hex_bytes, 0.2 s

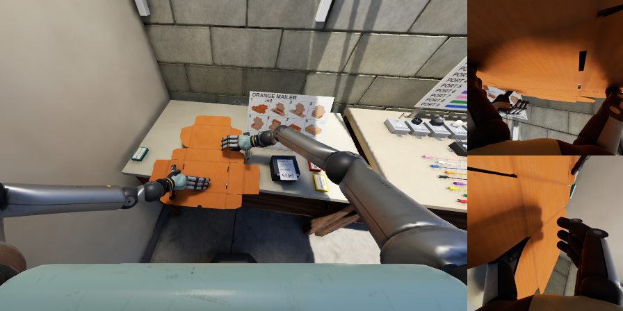R -38 625 551, -89 43 14, -45 -86 -25, 41, tips 0 -30 145, 23 28 146, 0 28 147, -23 28 146. L -213 678 415, 39 61 70, -87 -1 49, 126, tips 0 104 124, 23 -102 129, 0 -103 128, -23 -103 128. Base. Head 0 52. Camera 1494, 0 79 62, 100 0 0

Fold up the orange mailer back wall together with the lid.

84E7FE80D83985869CADC80080080080080080080080080080080080082380282583C90F79F000800800800800800800800800800800800800800800800800800
